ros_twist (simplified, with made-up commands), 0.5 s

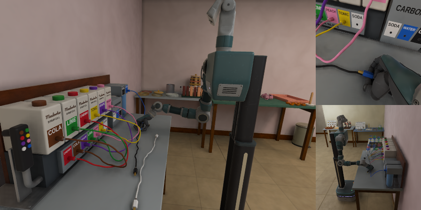R 502 -219 817, 3 46 -89, 100 -6 0, 2, tips 17 35 106, 19 59 106, 7 44 66, -10 41 59, -21 40 53. Base. Camera 266 897 1290, 10 -97 -23, -99 -11 3

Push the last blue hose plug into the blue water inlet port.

twist: {linear: {x: 0.000, y: 0.000, z: 0.001}, angular: {x: 0.00, y: 0.00, z: 0.00}}
gripper: {position: 0.017}
thumb: {thumb_x: -0.005, thumb_y: -0.059, thumb_z: 0.024}
index: {index_x: -0.009, index_y: 0.056, index_z: 0.022}
middle: {middle_x: 0.000, middle_y: 0.000, middle_z: 0.014}
ring: {ring_x: 0.000, ring_y: -0.001, ring_z: 0.012}
little: {little_x: -0.001, little_y: -0.003, little_z: 0.012}
cmd_vel: {linear: {x: 0.000, y: 0.000}, angular: {z: 0.000}}
